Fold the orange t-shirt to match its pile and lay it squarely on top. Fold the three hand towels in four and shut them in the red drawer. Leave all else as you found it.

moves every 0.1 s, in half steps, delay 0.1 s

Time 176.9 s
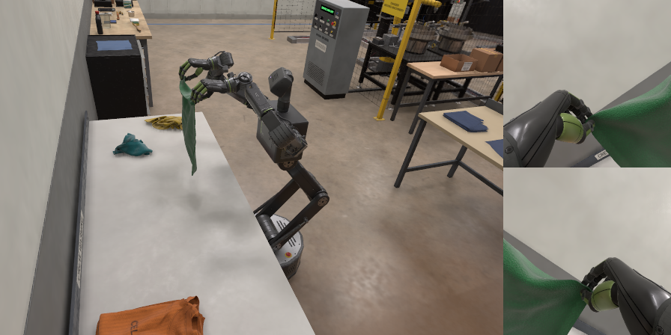C535 R431655645437574478430433475002t516543622i522560626m504560626r488553622l472555609e460681720 L451655588437574477570567525000t519455622i522439626m504443624r488446622l472445609e543668550

hold
hold
hold
hold
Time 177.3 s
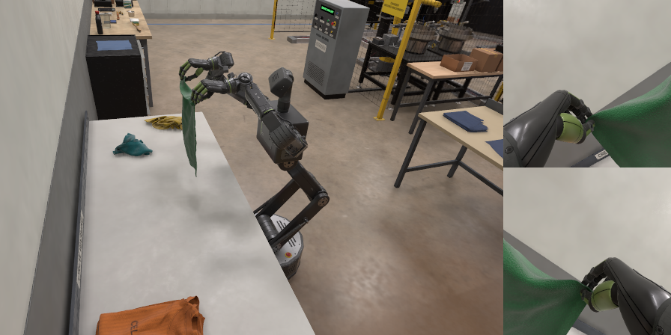C535 R431655644437574478430433475002t516543622i522560626m504560626r488553622l472555609e460681720 L451655587437574478570567525000t519455622i522439626m504443624r488446622l472445609e543668550

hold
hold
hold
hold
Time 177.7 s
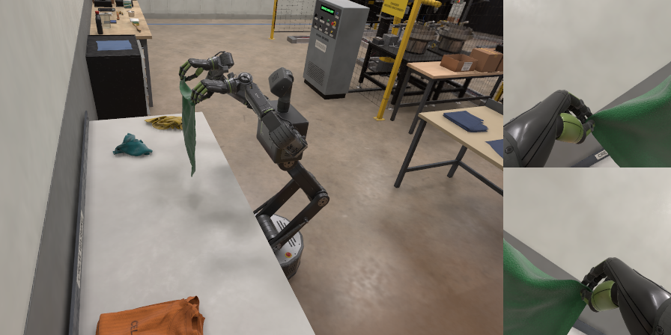C535 R431655644437574478430433475002t516543622i522560626m504560626r488553622l472555609e460681720 L451655587437574478570567525000t519455622i522439626m504443624r488446622l472445609e543668550

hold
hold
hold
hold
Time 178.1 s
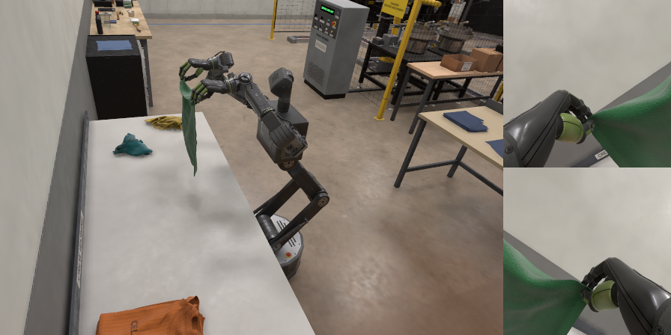C535 R431655644437574478430433475002t516543622i522560626m504560626r488553622l472555609e460681720 L451655587437574478570567525000t519455622i522439626m504443624r488446622l472445609e543668550

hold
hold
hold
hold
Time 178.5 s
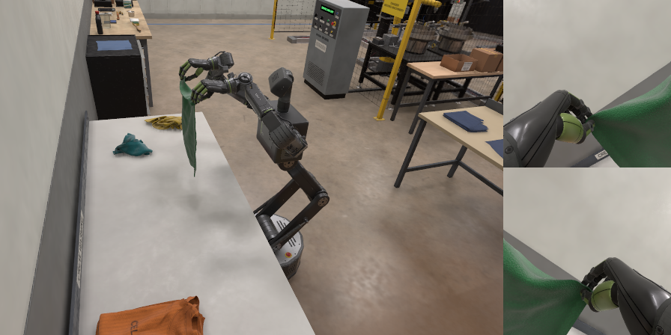C535 R431655644437574478430433475002t516543622i522560626m504560626r488553622l472555609e460681720 L451655587437574478570567525000t519455622i522439626m504443624r488446622l472445609e543668550

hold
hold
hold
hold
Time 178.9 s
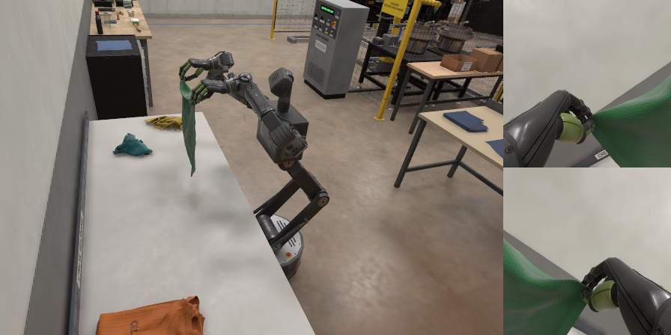C535 R431655644437574478430433475002t516543622i522560626m504560626r488553622l472555609e460681720 L451655587437574478570567525000t519455622i522439626m504443624r488446622l472445609e543668550

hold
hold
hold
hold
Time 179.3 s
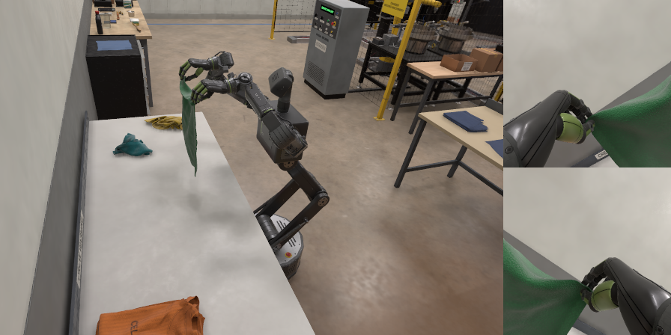C535 R431655644437574478430433475002t516543622i522560626m504560626r488553622l472555609e460681720 L451655587437574478570567525000t519455622i522439626m504443624r488446622l472445609e543668550

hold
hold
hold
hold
